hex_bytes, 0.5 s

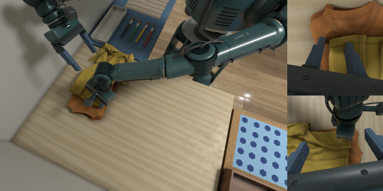R -199 424 316, 40 83 -39, -27 -30 -91, 101. L -196 615 218, -34 93 -16, -75 -17 64, 36. Base. Camera 684, 1 93 38, 100 -1 0

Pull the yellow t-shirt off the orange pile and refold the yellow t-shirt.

8008008008008008001597D87F58647F480A7FFAC6800800800
